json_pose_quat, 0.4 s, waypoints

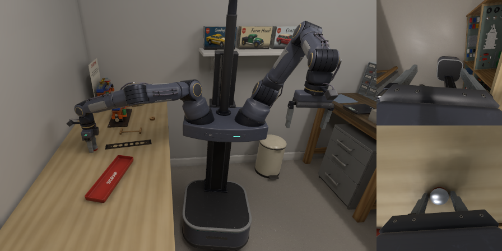R 246 -704 15, 0 0 -100, -98 -18 0, 57. L 495 237 321, 0 0 -100, 0 -100 0, 110. Base. Camera 1243 -130 697, -88 -6 -47, -7 100 1
{"right": {"position": [0.246, -0.704, 0.015], "rotation": [0.000, -0.769, 0.640, 0.000], "gripper": 0.057}, "left": {"position": [0.495, 0.237, 0.321], "rotation": [0.000, -1.000, 0.000, 0.001], "gripper": 0.110}, "base": [0.000, 0.000, 0.000]}

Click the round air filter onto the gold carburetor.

{"right": {"gripper": 0.041}}
